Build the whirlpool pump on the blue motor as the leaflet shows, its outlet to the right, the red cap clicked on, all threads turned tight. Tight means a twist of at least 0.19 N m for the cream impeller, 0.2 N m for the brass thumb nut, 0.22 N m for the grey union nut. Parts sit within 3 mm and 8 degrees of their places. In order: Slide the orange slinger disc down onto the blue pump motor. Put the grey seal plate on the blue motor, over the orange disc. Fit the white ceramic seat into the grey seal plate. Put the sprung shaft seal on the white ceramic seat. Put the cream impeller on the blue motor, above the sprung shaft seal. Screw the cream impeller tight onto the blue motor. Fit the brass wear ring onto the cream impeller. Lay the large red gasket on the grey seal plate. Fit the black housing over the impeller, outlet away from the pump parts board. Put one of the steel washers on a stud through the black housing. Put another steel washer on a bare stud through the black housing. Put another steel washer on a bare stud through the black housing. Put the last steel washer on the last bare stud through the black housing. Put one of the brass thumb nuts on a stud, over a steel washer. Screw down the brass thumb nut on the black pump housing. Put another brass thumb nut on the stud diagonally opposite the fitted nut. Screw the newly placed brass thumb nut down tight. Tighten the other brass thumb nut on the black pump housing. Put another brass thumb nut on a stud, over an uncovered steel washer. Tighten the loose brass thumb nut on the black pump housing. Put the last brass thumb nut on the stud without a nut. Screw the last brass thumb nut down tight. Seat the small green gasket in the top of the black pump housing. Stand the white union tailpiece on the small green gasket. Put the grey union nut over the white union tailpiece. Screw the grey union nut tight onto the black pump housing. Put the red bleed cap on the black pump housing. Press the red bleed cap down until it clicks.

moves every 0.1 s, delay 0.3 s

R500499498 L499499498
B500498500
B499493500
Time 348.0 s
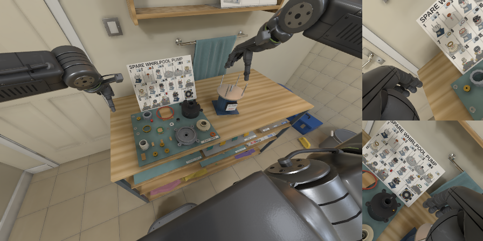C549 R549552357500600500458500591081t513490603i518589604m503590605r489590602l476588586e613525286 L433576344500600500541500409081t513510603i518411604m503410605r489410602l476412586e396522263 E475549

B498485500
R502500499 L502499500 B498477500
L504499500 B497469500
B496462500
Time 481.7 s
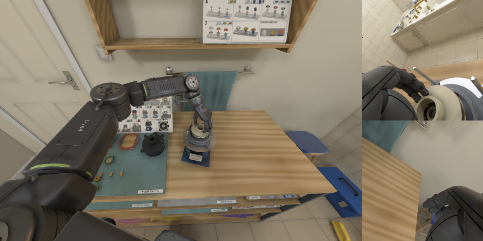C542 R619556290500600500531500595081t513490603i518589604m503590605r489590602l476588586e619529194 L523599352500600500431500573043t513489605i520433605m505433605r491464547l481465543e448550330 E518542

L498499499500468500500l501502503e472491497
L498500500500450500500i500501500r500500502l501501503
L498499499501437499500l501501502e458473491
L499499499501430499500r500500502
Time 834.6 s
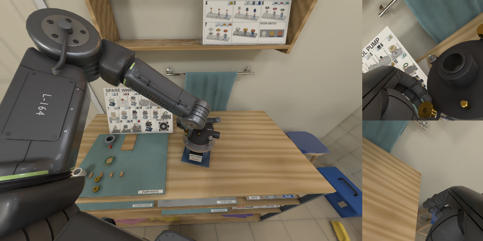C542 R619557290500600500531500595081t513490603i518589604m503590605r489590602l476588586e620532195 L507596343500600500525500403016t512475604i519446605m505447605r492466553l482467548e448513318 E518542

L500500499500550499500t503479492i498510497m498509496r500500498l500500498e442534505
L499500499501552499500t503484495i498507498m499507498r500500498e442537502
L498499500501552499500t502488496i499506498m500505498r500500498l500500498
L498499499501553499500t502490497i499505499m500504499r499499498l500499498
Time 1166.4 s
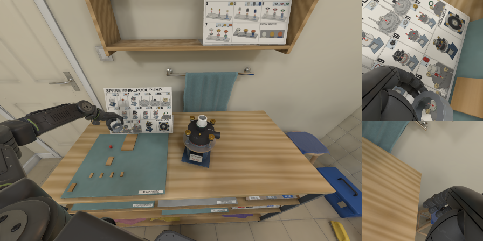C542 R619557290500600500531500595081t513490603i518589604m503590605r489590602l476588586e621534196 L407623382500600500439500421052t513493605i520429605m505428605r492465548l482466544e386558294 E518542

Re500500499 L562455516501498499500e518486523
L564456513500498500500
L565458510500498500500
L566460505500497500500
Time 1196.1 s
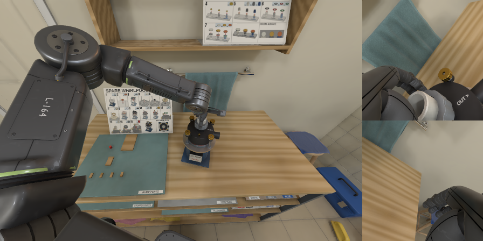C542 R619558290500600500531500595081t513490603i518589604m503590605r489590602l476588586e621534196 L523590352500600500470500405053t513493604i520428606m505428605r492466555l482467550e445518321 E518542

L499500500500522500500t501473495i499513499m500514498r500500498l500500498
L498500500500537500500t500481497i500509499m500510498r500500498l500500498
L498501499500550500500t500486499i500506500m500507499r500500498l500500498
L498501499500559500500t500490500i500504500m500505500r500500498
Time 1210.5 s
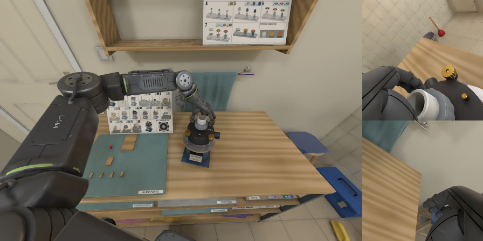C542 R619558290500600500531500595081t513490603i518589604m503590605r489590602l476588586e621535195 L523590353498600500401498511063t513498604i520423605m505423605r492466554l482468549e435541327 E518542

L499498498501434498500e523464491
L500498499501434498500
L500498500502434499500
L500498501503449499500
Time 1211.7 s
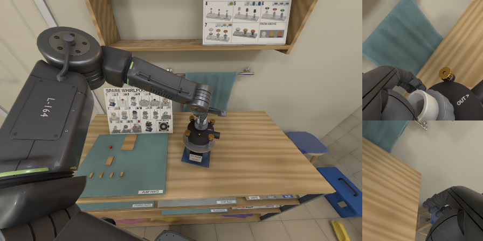C542 R619558290500600500531500595081t513490603i518589604m503590605r489590602l476588586e621535196 L523590353500600501473501404063t513498604i520423605m505423605r492466555l482468550e445519322 E518542

Lt500496500i500505500m500505500
Lt500488500i500505500m500505499r500500499
Lt502472496i499513500m500512498r500500498l500499498
Lt503459490i498520498m500518496l501500498
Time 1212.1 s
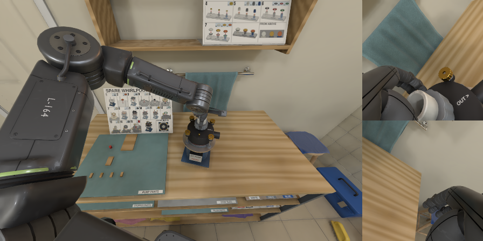C542 R619558290500600500531500595081t513490603i518589604m503590605r489590602l476588586e621535196 L523590353500600501473501404055t513494604i520427605m505427605r492466555l482468550e445519321 E518542

L499499500500509499500t503462491i498518498m500517496r500500497e494500499
Re499497500 L499499500500521499500t503465491l501500498
L498500500500538500500t503470493i499516498m500515497r500500498
L498501500500552500500t502477496i499512499m500511498r500500498l500500498
L498501500500562500500t501484498i499508499m501508499r500500498l500500498
L499500500500566499500t500489499i499506499m501505499r500500498
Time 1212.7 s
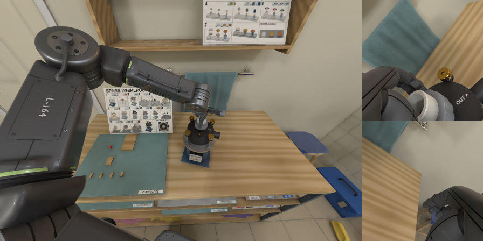C542 R619557290500600500531500595081t513490603i518589604m503590605r489590602l476588586e621535196 L523590353500600500466500406051t512492605i520428606m505428605r492466552l483467548e444519322 E518542

L499500500500568498500t500492500i499505500m501504500r500500498l500499498
L499499500500568497500t500494500i500504500m500503500r500499498
L499499500500569497500t500494500r500499499
L499499499499569497500t499490499i500505500m500505499r500499500l500499501e520545515
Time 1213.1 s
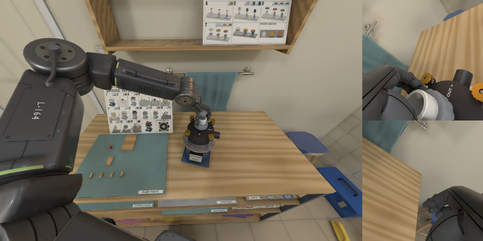C542 R619557290500600500531500595081t513490603i518589604m503590605r489590602l476588586e621534195 L523590352498600499420498440053t513492604i520427605m505427605r492466550l482467545e434524322 E518542

L499500499499570497500t499483498i499509500m501508499
L499500498498569498500t499475496i499514499m500512498r500499500l500499500e547524511
L500499498499554498500t499477497i499513499r500499499
L500499498499534498500t499480498i499512500m500510499l500500498
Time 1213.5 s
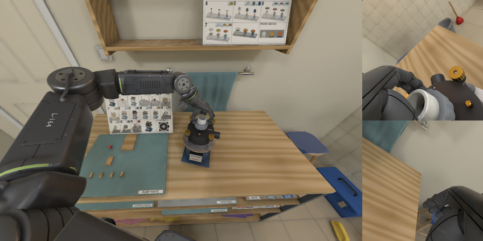C542 R619557290500600500531500595081t513490603i518589604m503590605r489590602l476588586e621534195 L523590353498600500400498507053t514493604i520427605m505427605r492466549l482466544e433539327 E518542

Lt499483498i499510500m501509499r500499498
Lt498485499i499508500m501506499l500500499
Lt498486499i499507500
Lt499486499
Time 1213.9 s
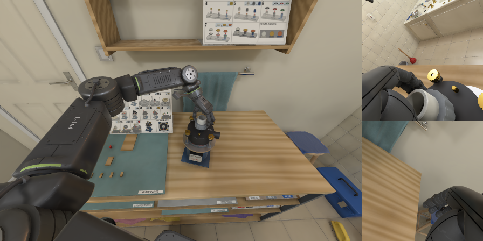C542 R619558290500600500531500595081t513490603i518589604m503590605r489590602l476588586e621534195 L522590353500600500422500563052t514492604i520428605m505428605r492465548l482465544e444545329 E518542

hold
Lt500494500i500503500m500502500
Lt500501500i500499500m500499500
hold
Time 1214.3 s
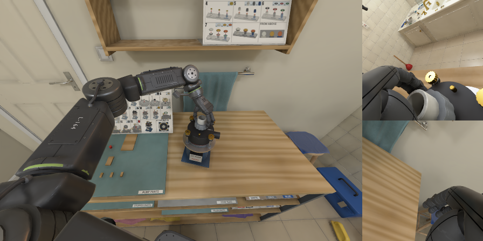C542 R619557290500600500531500595081t513490603i518589604m503590605r489590602l476588586e621534195 L523590353500600500425500567053t513494605i521428606m505428605r492464547l482465543e446546329 E518542

Lt500501500i500498500m500498500
Lt500502500i500497500m500497500
Lt500503500i500496500m500496500
Li500498500
L498500499500499500500t500502500r500501501l500500501
L498500499500489500500
L498500499500475500500r500502505l501502504e479492497
L498499499500459500500i499500500r500501504l500501503
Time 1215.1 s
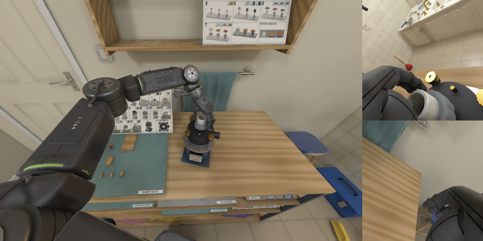C542 R619558290500600500531500595081t513490603i518589604m503590605r489590602l476588586e621534195 L523590353500600499425501567062t513498604i521424606m505423605r492464547l482465543e446546329 E518542

L498499499500447500500l501501505
L498498499500440499500t500499500r500500502e465470488
L499499499500436499500l500501503
L499498498500435498500r500500502l500500501
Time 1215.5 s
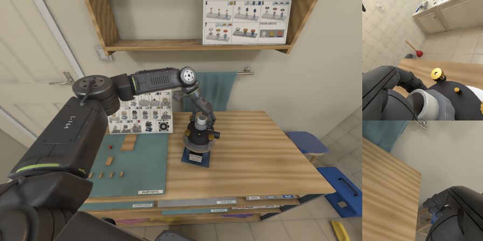C542 R619557290500600500531500595081t513490603i518589604m503590605r489590602l476588586e621534195 L523590353499600500411500545063t513499604i520424606m505423605r492466551l482467546e441544329 E518542

L499498498500435498500l500500501e506436479
L499498497501435498500r500500502e516446483
L499498498501435498500e521466490
L499498499502434499500
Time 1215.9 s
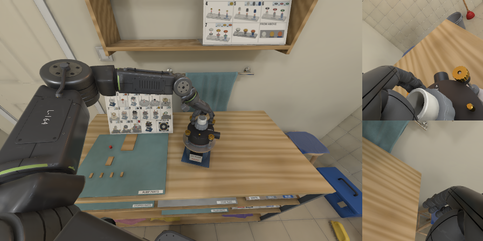C542 R619558290500600500531500595081t513490603i518589604m503590605r489590602l476588586e621534195 L523591353498600500402498479062t513498604i520424606m505423605r492466553l482467549e432533325 E518542

L500498501502435499500
L500498501503449499500r499500501
hold
L499498500
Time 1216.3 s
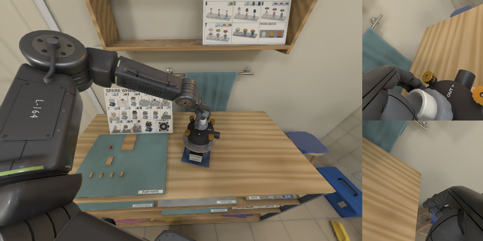C542 R619557290500600500531500595081t513490603i518589604m503590605r489590602l476588586e621534196 L522591352499600498438498422062t513498604i520424606m505423605r492466555l482467550e437520321 E518542

L498499500501495500500
hold
hold
Lt500498500m500502500
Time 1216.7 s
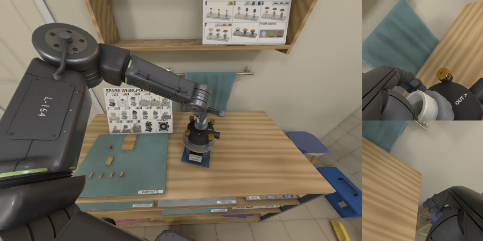C542 R619558290500600500531500595081t513490603i518589604m503590605r489590602l476588586e621534196 L523590352500600500468501405062t513498604i520424606m505423605r491466555l482467550e444517321 E518542

Lt500495500i500504500m500505500
hold
Lt499495500m500505500
Li500501500m500502500
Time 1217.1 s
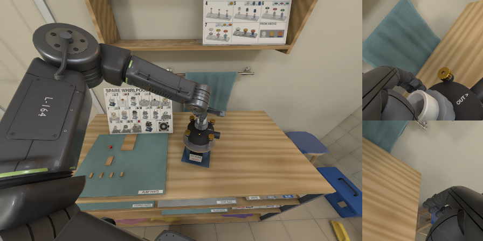C542 R619557290500600500531500595081t513490603i518589604m503590605r489590602l476588586e621534195 L523590353500600500469501405061t513497604i520424606m505424605r491466556l482467550e445517321 E518542

Lt501481499i500508500m500509499r500500498l500500499
Lt502466493i499516498m500516496l500500498
Lt503459489i499520498m500520495r500500497l501500498
Lt503462490i498518498m500518495l501500498
L499500500500509500500t503465491r500500498l501499498
L499500500500521500500t502472494i499514498m500515497r500500498
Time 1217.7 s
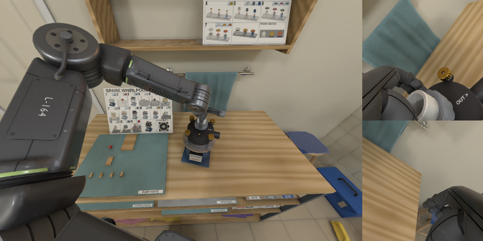C542 R619557290500600500531500595081t513490603i518589604m503590605r489590602l476588586e621534196 L523590353500600500469501405052t513493605i520428606m505428605r491466554l482467549e445517321 E518542

L499500500500537500500t501480497i499510499m500511498r500500498l500500498e474509501
L499501499500551500500t500485499i500507500m500508499r500500498l500500498
L498500499500559500500t500489499i500504500m500506499r500500498
L498500499500564499500t500492500i500503500m500504500r500499498l500500498
